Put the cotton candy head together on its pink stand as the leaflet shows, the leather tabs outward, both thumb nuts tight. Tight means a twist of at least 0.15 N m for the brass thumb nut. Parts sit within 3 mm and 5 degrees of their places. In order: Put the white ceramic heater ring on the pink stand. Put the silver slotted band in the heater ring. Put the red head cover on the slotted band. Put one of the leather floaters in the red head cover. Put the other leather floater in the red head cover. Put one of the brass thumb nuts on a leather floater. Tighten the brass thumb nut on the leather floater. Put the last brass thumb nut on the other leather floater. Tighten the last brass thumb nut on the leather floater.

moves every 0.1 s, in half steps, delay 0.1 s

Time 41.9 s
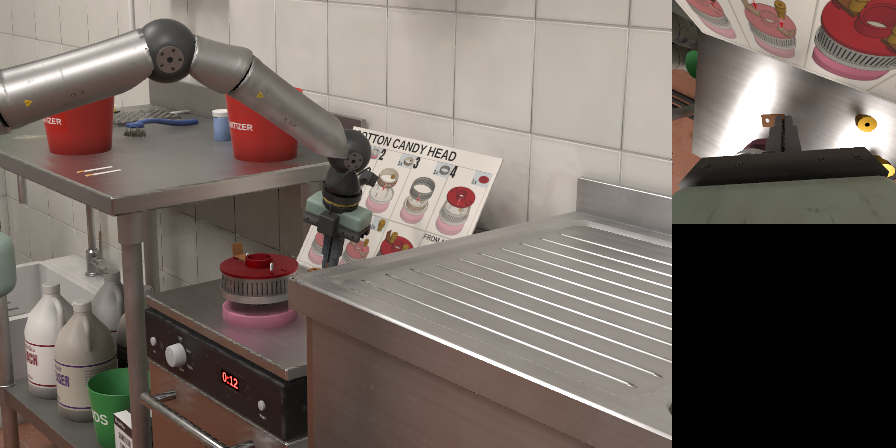C515 R497646732486596524585525453002e434543688

R473438451498518502500
R465452436498522500500e464416467
R459462425500526500500e461418462
R454468416500530500500
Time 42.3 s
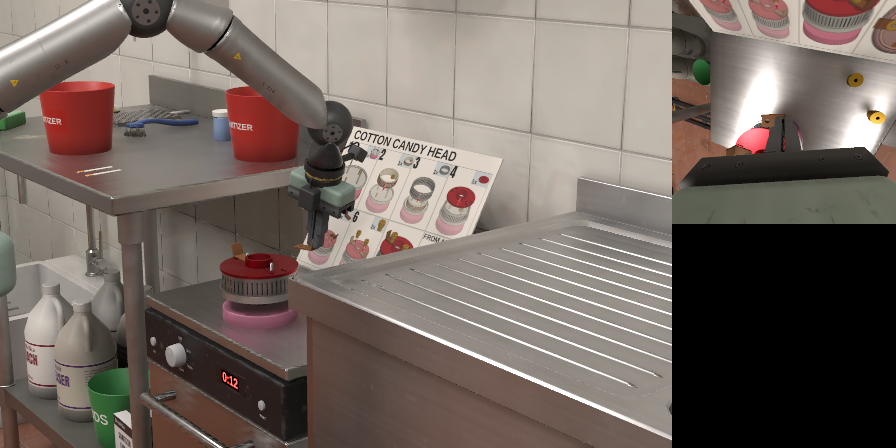C515 R490634718490596526576525440002e426525680

R452470414500530502500
R455472418500528502500
R465486434500522502500
R479506462500514500500
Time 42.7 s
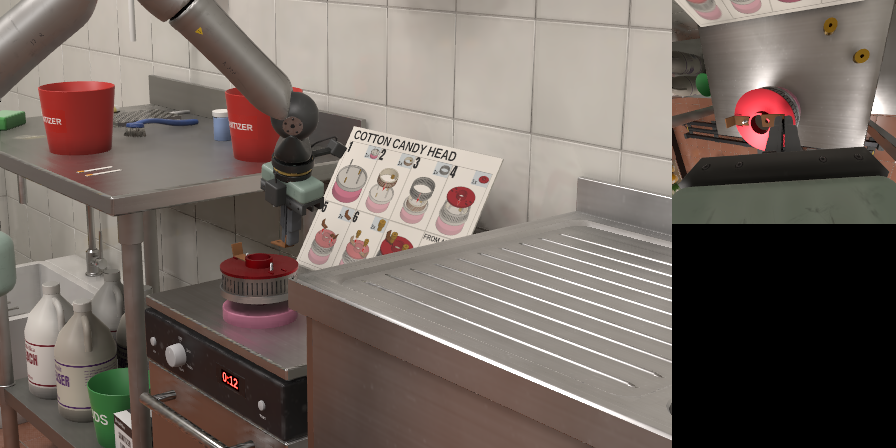C515 R480629701495596528562525426002e417512671

R490514482500506500500
hold
hold
hold
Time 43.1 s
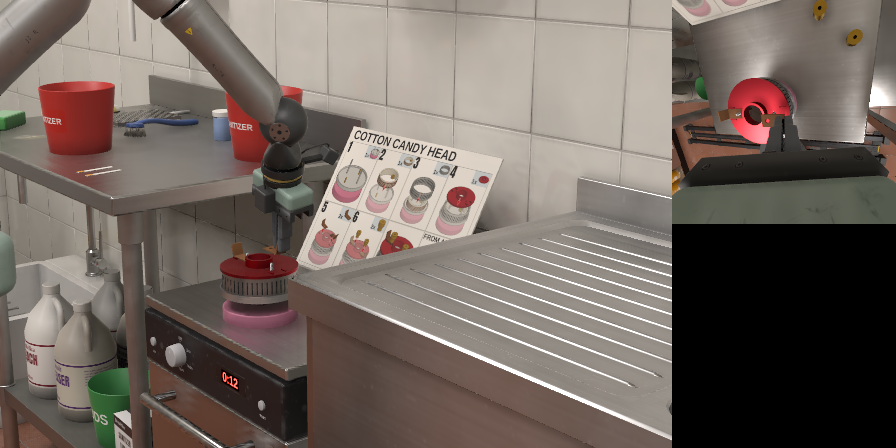C515 R479631699496596528560525424002e417512669

hold
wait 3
R500518500
R500532502
R500532502
